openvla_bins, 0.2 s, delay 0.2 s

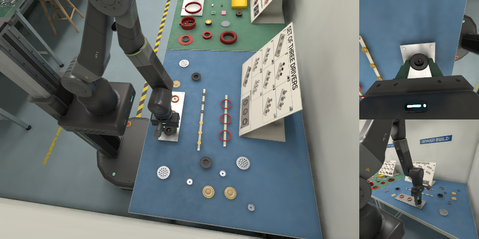R -49 44 904, 9 47 88, -99 -7 14, 49. Base. Camera 840, -9 -47 -88

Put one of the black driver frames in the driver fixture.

128 128 128 128 128 128 148 128 128 128
